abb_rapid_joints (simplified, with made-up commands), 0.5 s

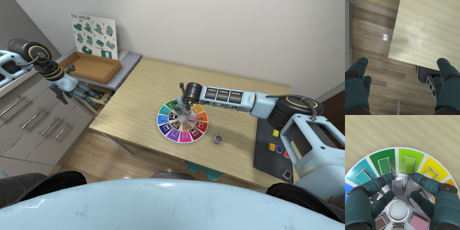R joints 71 26 -94 94 -129 64 -33, 529 -27 63, 40 15 -91, 35 -94 0, 30, tips 19 -23 131, 19 23 131, -19 23 131, -19 -23 131. L joints 107 81 -108 98 -88 88 -73, 439 445 195, 0 0 -100, 0 -100 0, 112, tips 19 66 131, 19 -66 131, -19 -66 131, -19 66 131. Torso joints 679. Base. Camera 122 6 611, 52 3 -85, 5 -100 0
T_ROB_R: MoveAbsJ [71.2,26.3,-94.0,94.4,-129.4,63.9,-33.5], v10, fine, tool0;
T_ROB_R: g_MoveTo 29.7;
T_ROB_R: Set_thumb [18.6,-22.7,131.0];
T_ROB_R: Set_index [18.6,23.2,130.7];
T_ROB_R: Set_middle [-18.6,22.7,130.8];
T_ROB_R: Set_ring [-18.6,-23.1,131.1];
T_ROB_L: MoveAbsJ [106.9,81.4,-108.1,98.5,-87.8,88.2,-73.3], v10, fine, tool0;
T_ROB_L: g_MoveTo 111.7;
T_ROB_L: Set_thumb [18.6,66.1,131.0];
T_ROB_L: Set_index [18.6,-66.1,131.0];
T_ROB_L: Set_middle [-18.6,-66.1,131.0];
T_ROB_L: Set_ring [-18.6,66.1,131.0];
Set_torso [678.6];
Set_base [0.0,0.0,0.0];

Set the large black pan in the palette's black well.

T_ROB_R: MoveAbsJ [72.0,49.5,-93.8,114.7,-131.4,67.6,-23.7], v300, fine, tool0;
T_ROB_R: Set_index [18.6,23.3,130.6];
T_ROB_R: Set_middle [-18.6,23.1,130.9];
T_ROB_R: Set_ring [-18.6,-23.1,131.0];
T_ROB_L: MoveAbsJ [106.9,81.4,-108.1,98.4,-87.7,88.3,-73.4], v10, fine, tool0;
Set_base [0.0,-0.1,0.0];
